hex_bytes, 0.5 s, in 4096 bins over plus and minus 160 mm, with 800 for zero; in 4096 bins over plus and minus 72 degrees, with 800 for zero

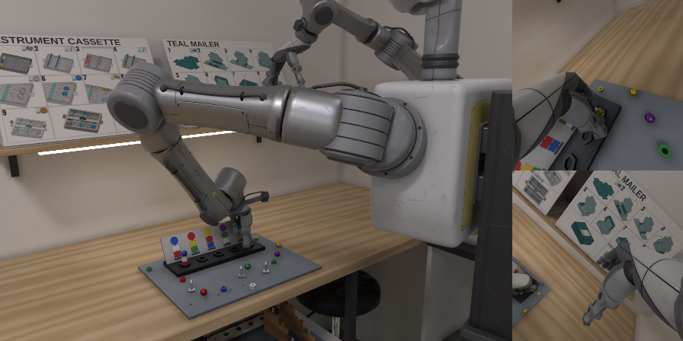R 83 45 1242, 0 100 0, -73 0 69, 104, tips 9 -10 133, 25 112 135, 7 113 135, -11 113 131. L -32 467 1104, 14 99 2, 1 2 -100, 10, tips 17 -32 123, 18 -71 124, 7 -47 76, -11 -44 68. Base. Camera 497, -1 23 97, 100 2 0

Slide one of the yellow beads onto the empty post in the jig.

8008008008008008000008008008008008008008008008008008008008257F17097FB80282AE498008008008008008007F380280E801802812800800800
